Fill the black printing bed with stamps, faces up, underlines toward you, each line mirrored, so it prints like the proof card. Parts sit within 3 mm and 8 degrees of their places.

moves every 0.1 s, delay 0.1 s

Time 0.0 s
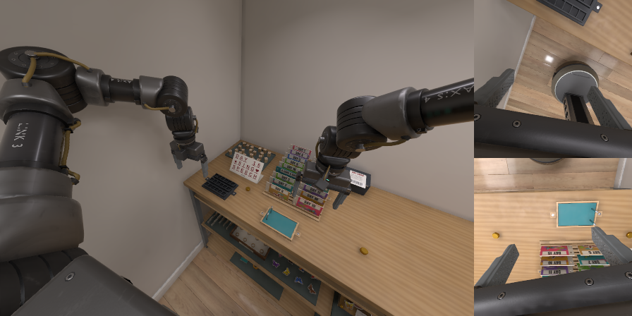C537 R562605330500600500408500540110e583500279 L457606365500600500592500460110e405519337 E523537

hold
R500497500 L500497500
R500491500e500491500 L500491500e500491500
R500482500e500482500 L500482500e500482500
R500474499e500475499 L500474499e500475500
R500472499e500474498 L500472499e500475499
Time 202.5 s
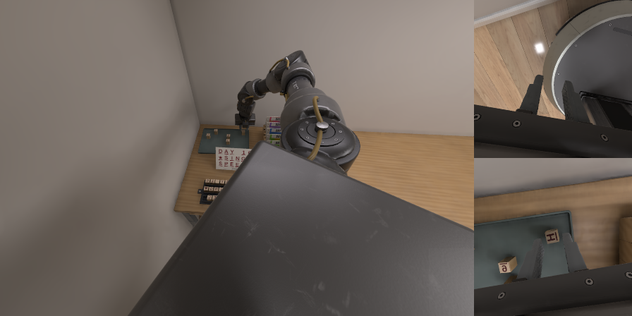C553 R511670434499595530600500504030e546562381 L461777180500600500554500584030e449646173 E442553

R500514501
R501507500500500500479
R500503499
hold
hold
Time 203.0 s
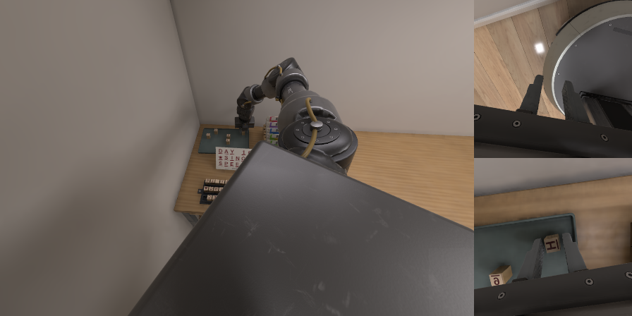C553 R511676435499596529600500504023e542567381 L461777180500600500554500584030e448646172 E442553

hold
hold
hold
R500494500
R500486500
R500477500
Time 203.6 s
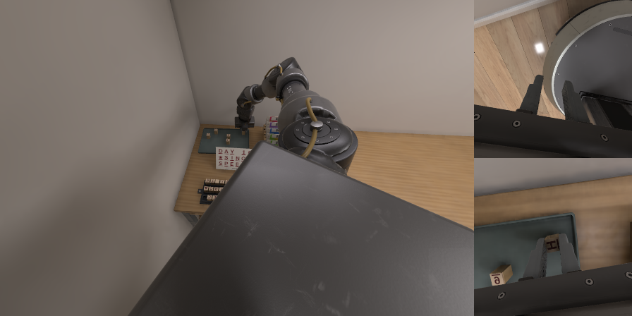C553 R511675435499596530600500504019e543566381 L461777180500600500554500584030e449646172 E442553

R500472498
R498461494
R494454487
R489453474500502500500
R484459463500506500500
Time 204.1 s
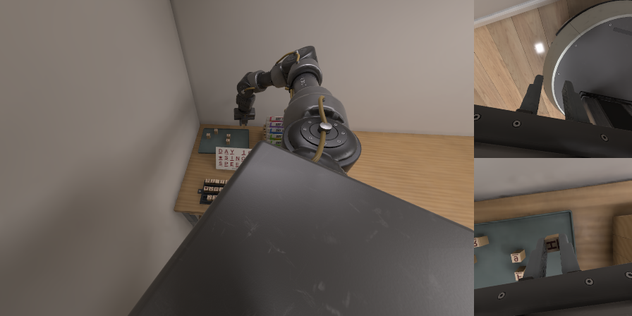C553 R510657432499595530600500504019e551558380 L461777180500600500554500584030e448646172 E442553

R479468453499514500500
R477475449499521499500e484490505
R476482446499524499500e472491506
R476487445500525499500e464492507
R476492443499526499500e454489506
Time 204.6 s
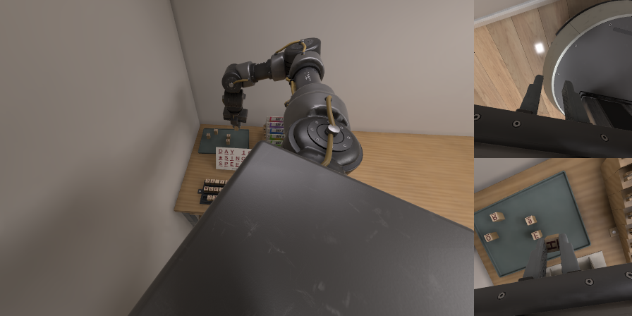C553 R500644408507595529597501475019e551552381 L461777180500600500554500584030e449646173 E442553

R475494441499526500500e445482505 Le499500499
R475496442499526499500e440477502
R476498441499526499500e434476497
R476499441499526499500e435482493
R476501441499526500500e437485489
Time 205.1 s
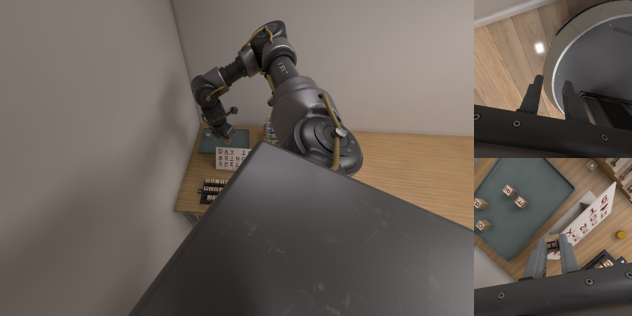C553 R487641381518595524578501437019e525544382 L461777180500600500554500584030e449646173 E442553

R476503441499526500500e439493486
R476504441499526499500e442499484
R476508441499526499500e447508483
R476510442499526500500e453512482
R476514443500526500500e456516482
